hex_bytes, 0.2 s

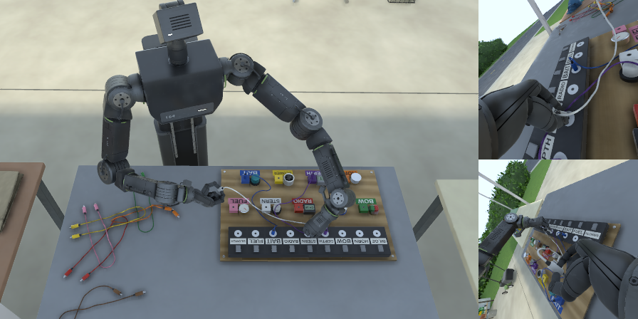R -30 1228 807, 70 11 71, 54 57 -62, 3, tips 14 28 90, 15 48 91, 6 38 53, -8 36 47, -18 35 43. L 291 1371 719, -7 99 9, 77 -1 64, 3, tips 12 -26 105, 14 -46 104, 5 -38 53, -8 -36 47, -18 -35 43. Base. Camera 1436, 2 79 61, 100 -3 0

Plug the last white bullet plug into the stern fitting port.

802805805800800800FFF8008008008008008008008008008008008008008008007FD8107BF800800800FFF80282180E7FC7DE814800800800800800800800800800800800800
